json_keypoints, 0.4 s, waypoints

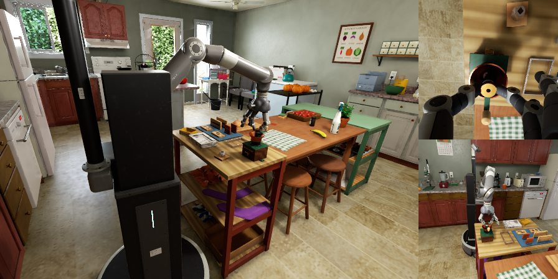R 94 -649 980, 0 0 -100, 99 15 0, 23, tips 0 -24 175, 30 94 176, 0 22 177, -30 95 176. Base. Camera -796 77 1362, 83 -40 -38, -42 -91 3
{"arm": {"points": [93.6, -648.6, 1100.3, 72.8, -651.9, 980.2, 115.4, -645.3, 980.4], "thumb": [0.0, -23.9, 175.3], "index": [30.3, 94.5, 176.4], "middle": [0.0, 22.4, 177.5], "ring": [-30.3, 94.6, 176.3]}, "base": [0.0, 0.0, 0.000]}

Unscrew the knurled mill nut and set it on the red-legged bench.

{"arm": {"points": [93.8, -648.9, 1100.3, 81.1, -654.6, 980.2, 107.3, -643.1, 980.3], "thumb": [0.0, -4.1, 167.4], "index": [30.3, 94.7, 175.8], "middle": [0.0, -7.2, 165.0], "ring": [-30.3, 94.3, 176.4]}}
